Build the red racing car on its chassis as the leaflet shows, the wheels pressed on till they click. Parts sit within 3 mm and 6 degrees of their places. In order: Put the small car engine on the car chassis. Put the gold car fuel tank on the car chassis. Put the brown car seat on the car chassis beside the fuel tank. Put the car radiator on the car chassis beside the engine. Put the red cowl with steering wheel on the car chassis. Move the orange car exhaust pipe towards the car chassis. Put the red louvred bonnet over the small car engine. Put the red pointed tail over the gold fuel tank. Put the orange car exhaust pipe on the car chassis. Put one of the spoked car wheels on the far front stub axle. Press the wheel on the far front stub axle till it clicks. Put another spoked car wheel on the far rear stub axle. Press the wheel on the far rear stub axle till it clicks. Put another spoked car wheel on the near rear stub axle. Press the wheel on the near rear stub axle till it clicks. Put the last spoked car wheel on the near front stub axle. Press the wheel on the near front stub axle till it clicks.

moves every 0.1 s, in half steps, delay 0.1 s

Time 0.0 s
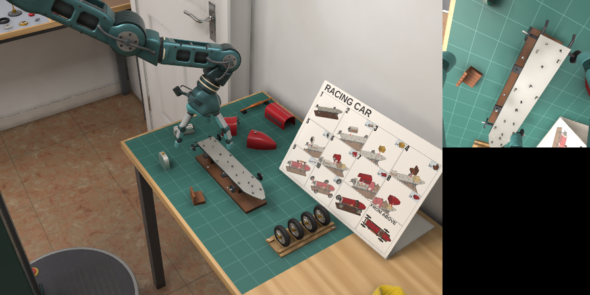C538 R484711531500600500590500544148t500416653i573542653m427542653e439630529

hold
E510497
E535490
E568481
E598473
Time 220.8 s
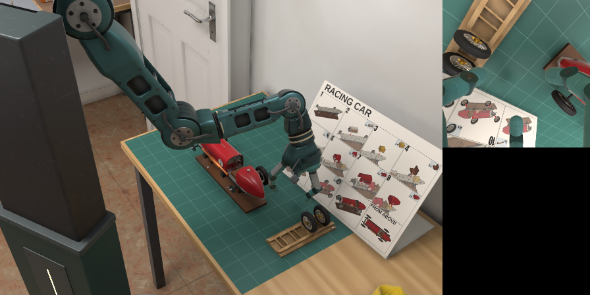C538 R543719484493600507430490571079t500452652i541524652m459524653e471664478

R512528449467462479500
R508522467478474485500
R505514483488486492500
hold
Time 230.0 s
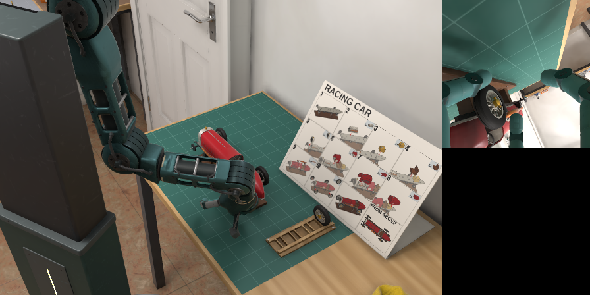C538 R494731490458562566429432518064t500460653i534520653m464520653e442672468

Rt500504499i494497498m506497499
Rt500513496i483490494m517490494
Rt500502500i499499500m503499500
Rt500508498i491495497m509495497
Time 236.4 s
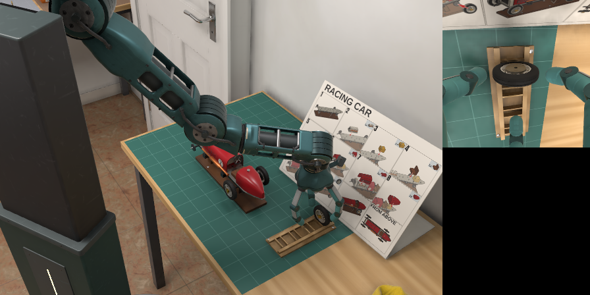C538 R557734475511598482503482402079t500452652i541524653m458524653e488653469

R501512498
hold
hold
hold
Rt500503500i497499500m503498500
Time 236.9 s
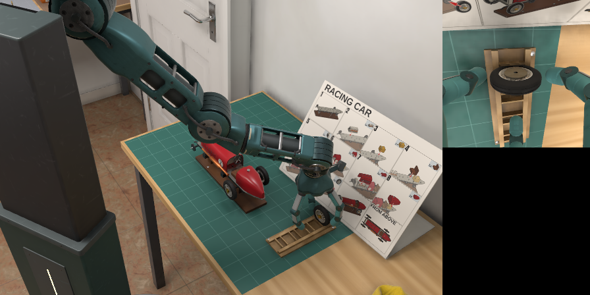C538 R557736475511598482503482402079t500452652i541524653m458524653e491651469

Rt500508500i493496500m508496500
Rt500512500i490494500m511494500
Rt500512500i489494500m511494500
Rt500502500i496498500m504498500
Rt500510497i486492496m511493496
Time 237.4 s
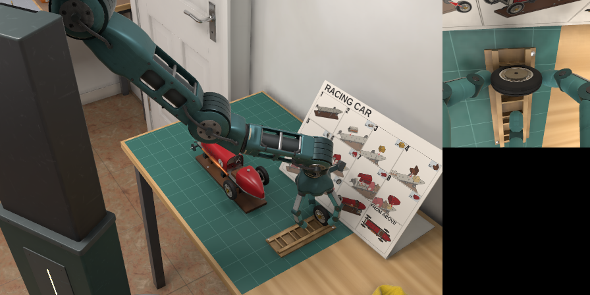C538 R557736475511598482503482402062t500460653i535520653m468519653e490651469

Rt500521492i473484488m522487489
R500500500t500530488i465480481m531482482
R500498500t500528489m522487487
R500488500t500531488i463479481m513493493
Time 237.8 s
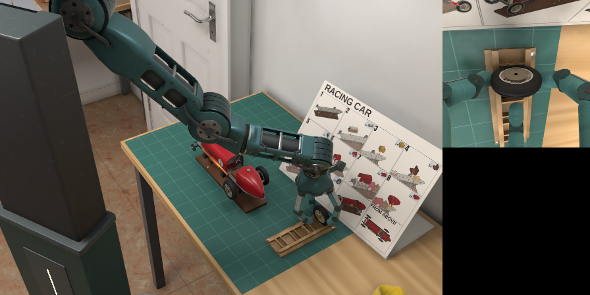C538 R557736475511598482503482402044t500461652i533519652m488507644e490651469

R500478500m502499501
R499474502m499501503
R497476501
R498486499
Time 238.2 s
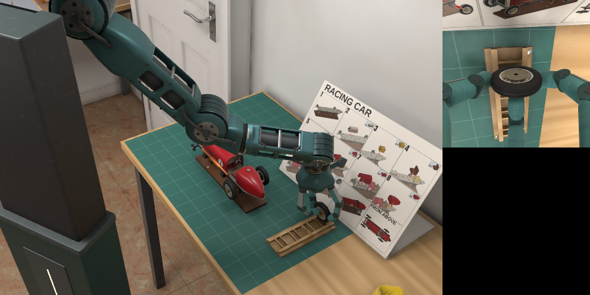C538 R557732475511598482503482402036t500462652i533519652m499501639e489653469

R500494500m501500500
hold
hold
R497486501
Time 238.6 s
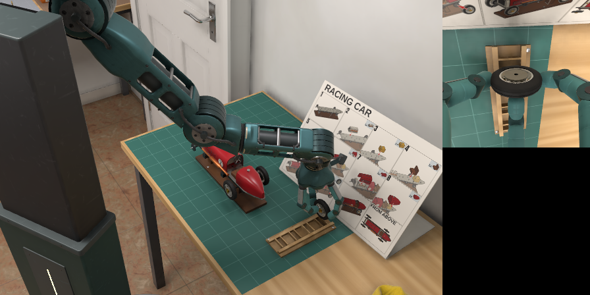C538 R557731475511598482503482402036t500462652i533519652m498501640e488654469

R493468502497500501500
R476452509495500503500
R453442517492498504500
R422442528490498505500
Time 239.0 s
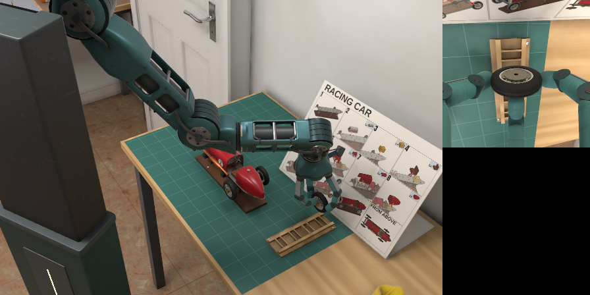C538 R554723476510598480503480402036t500462652i533519652m499501640e484656469

R401446536487498507500
R386450542486498506500
R383452546485498502500
R380458549487500496500
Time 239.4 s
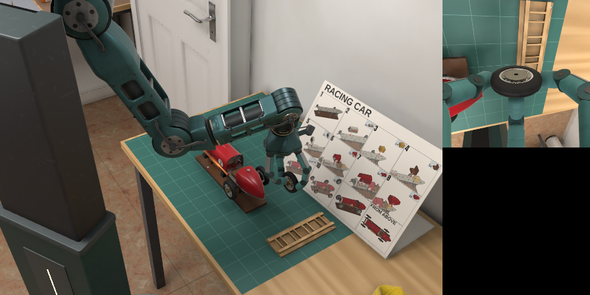C538 R533711484507596472506471404036t500462652i533519652m499501640e469665474

R382464551490502493500
R382478558489502495500
R384494565486500498500
R388514570482498503500
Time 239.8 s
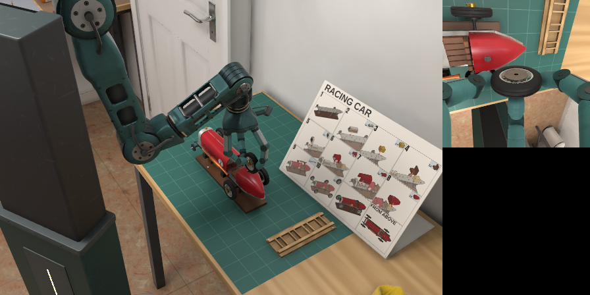C538 R508705495512592463504463407036t500462652i533519652m499501640e449671475

R393526574482498505500
R400534580483500501500
R404538587487500494500
R408538593493500489500
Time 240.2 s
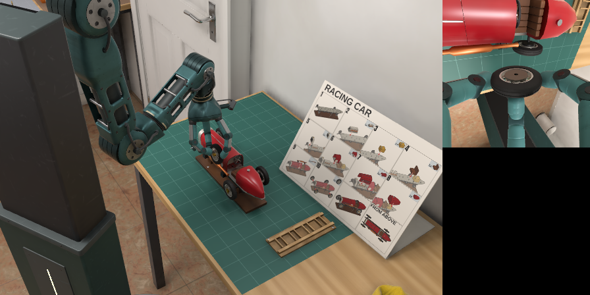C538 R486710511512586451504450413036t500462652i533519652m499501640e440672475

R414538597500500487500
R421538599504502487500
R433540596506502487500
R450540579507502490500
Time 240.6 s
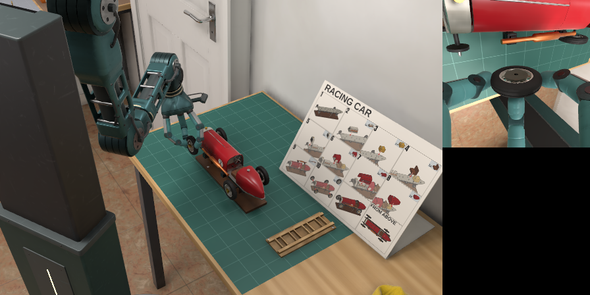C538 R468718531521584450499449414036t500462652i533519652m499501640e438672481

R470540556507500492500
R494540525506500495500
R510536503
R515528492
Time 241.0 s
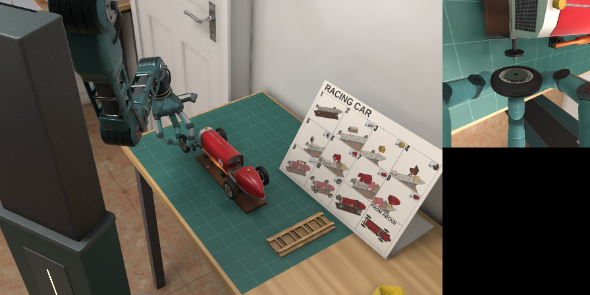C538 R463727541525584452496452412036t500462652i533519652m499501640e437671488

R513520493
hold
R503504499
hold
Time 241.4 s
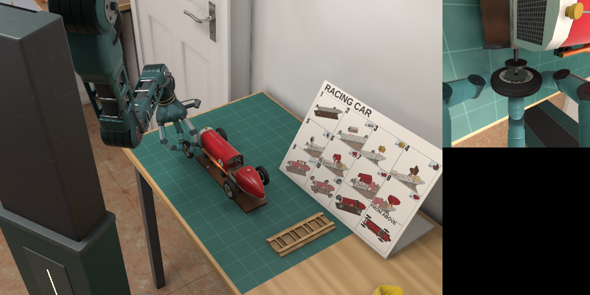C538 R465730540525585453496452412036t500462652i533519652m499501640e437671487

hold
hold
R502498501501500498500
R501498503503498497500
R503500503
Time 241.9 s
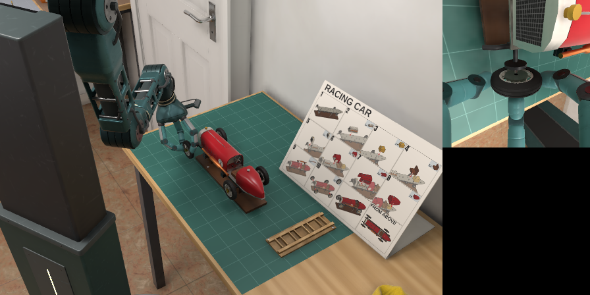C538 R466730540526585453495453412036t500462652i533519652m499501640e437671486

R505500504500500500500
R505500504
R505498504
R505498504
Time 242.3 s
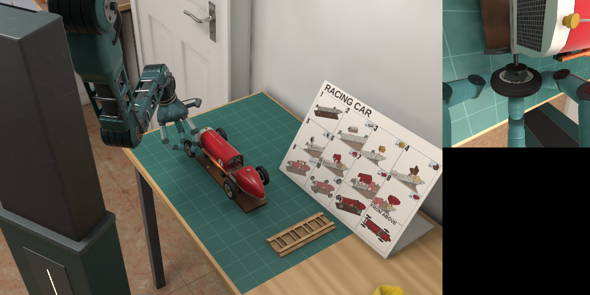C538 R467730540526585454496453412036t500462652i533519652m499501640e438671487

R505500504
hold
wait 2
Rt500516495i480488493
Rt500501500i499500500
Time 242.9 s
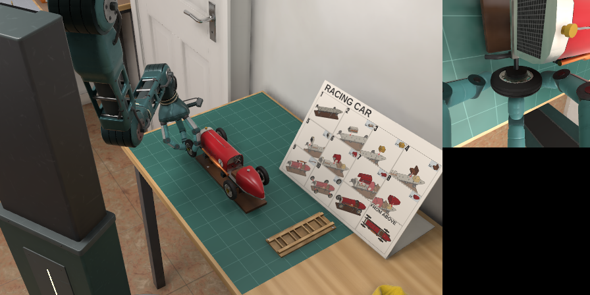C538 R468730541526585454496453412036t500462652i533519652m499501640e438671487

Rt500499500i501500500m499501500
Rt500499500i501500500m498501500
Rt500498500i501500500m497502501
Rt500498500i501501500
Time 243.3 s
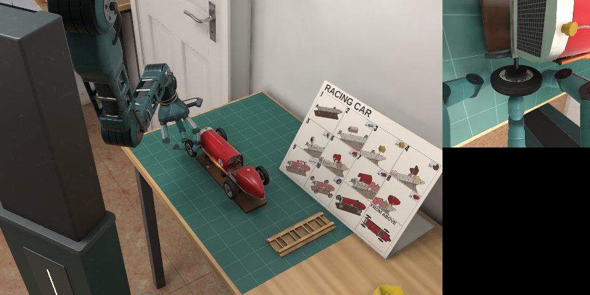C538 R467730541526585454496453412040t500459652i536521653m498501640e438671487

Rt500491500i507504500m483510508
Rt500487500i511507500m471517511
Rt500491500i508505500m468518510
Rt500498500i503501500m476514506
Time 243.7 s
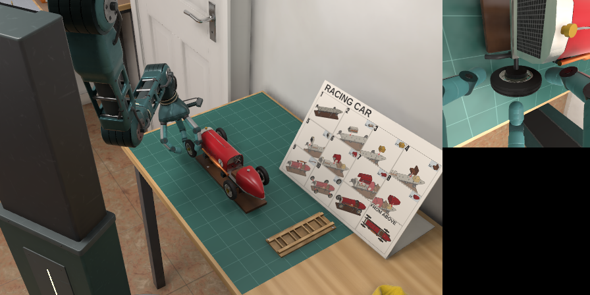C538 R468730541526585454496453412067t500449652i543525653m479512649e438671487

Rt500503500i498499500m486508502
Rt500504500i497498500m493504501
R493500496501498498500m496502500
R481500488
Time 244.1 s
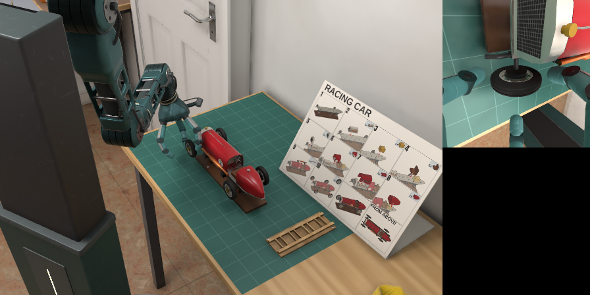C538 R467730541526585454496453412080t500451652i543525653m460523652e438671487

R478500485503496497500t500505500i496498500m505497500
Rt500510500i491495500m510494500
R497500497500500500500t500512500i490494500m510494500
Rt500512500i489494500m510494500
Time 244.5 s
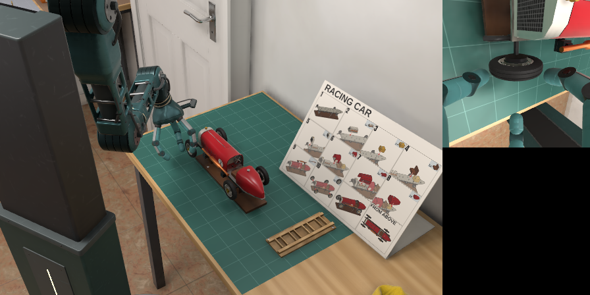C538 R464730539529585456497455411068t500457652i537522653m465520653e436672483

Rt500510500i491495500m504497500
Rt500505500i495497500m504498500
Rt500501500
Rt500507498i490494497m511494497
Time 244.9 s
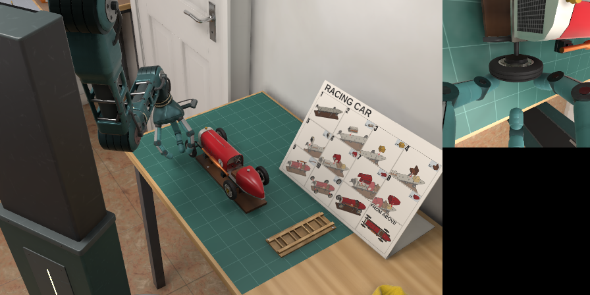C538 R464730539528585455497454411048t500468652i528516653m472516652e436671484

R505500504t500501500i498499500m502499500
R514500509t500506498i492495497m507496497
R521500513t500498501i503502501m496502501
R524500516
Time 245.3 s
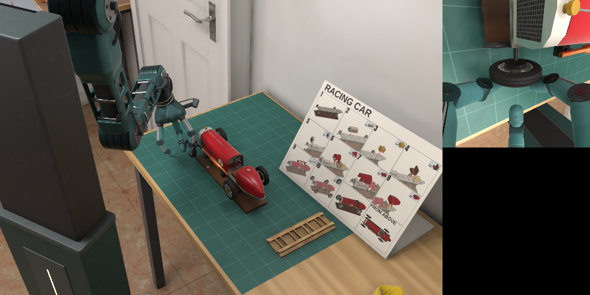C538 R466730540528585455496454411036t500473651i522513651m478513651e437671485

R531498520t500496502i505503502
R540500525t500495502i506503502m498501501
R544500528t500494502i506504502
R544500526t500493502i507504502
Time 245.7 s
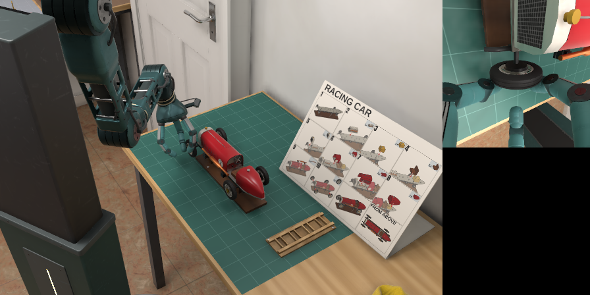C538 R466730540527585454497453412039t500474651i522513651m474515652e438671487

R535500521t500492502i508505502
R521500513t500491502
R509500505t500491503i509505503
R498500499t500490503i510506503
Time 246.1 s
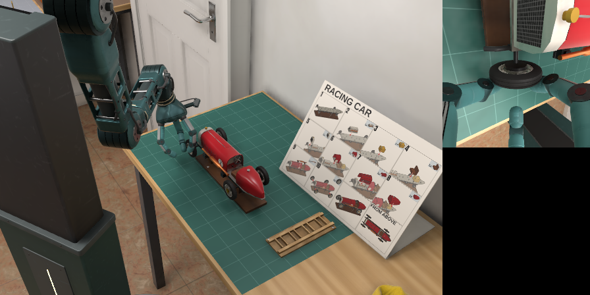C538 R466730540528585455497454411039t500473651i523513651m474515652e438671487

R493502496
R494502498t500491502i508504501
Ri501500500
R498500501t500500499i496497499
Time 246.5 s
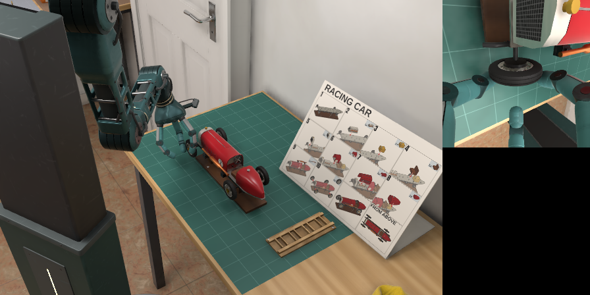C538 R465730539528585455496454411053t500464654i532519654m474515652e437671484

Rt500505499i494497499
R498496501t500499498i501501498m494504500
R492486504t500492499i508505499m489506500
R485474508t500486499i514508499m485508500
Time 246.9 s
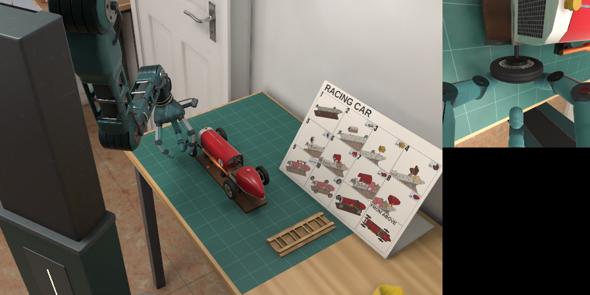C538 R465730540528585455496454411052t500465653i529517653m471517652e437671485

R479462514t500489500i511506500
R476452516
R476444516
R481440513
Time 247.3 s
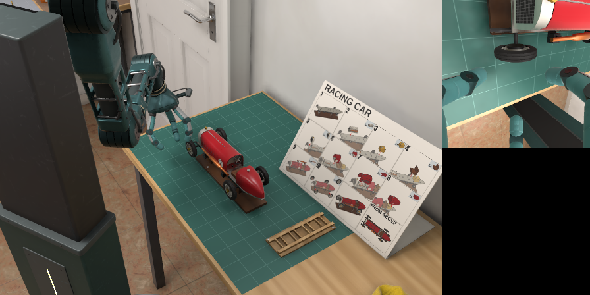C538 R460721542528585456497455411079t500452652i541524652m459524652e436671487

R487434507
R495438503
R497452501
R499472502
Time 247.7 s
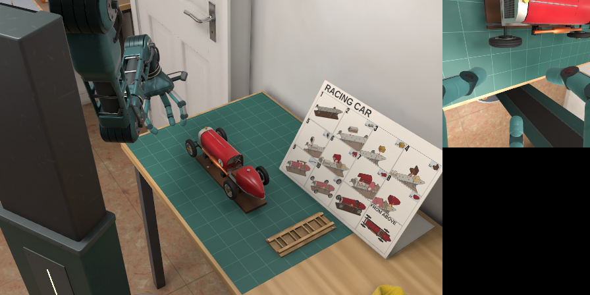C538 R458708544528585456497455411080t500452653i542524652m458524652e436670490

R500488500
hold
hold
hold
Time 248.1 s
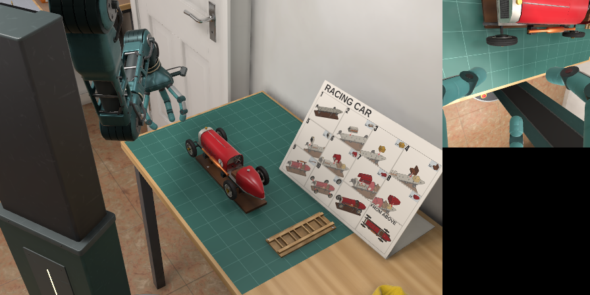C538 R458705544528585455497454411080t500452653i542524652m458524652e436670492

hold
hold
hold
hold
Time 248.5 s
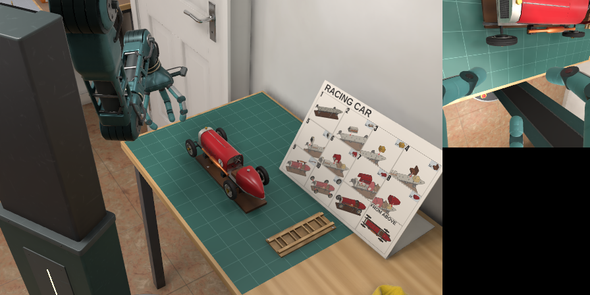C538 R458705544528585455496454411080t500452653i542524652m458524652e436670492

hold
hold
hold
hold
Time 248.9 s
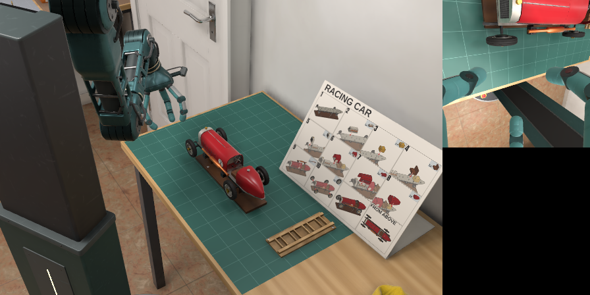C538 R458705544528585455496454411080t500452653i542524652m458524652e436670492

done
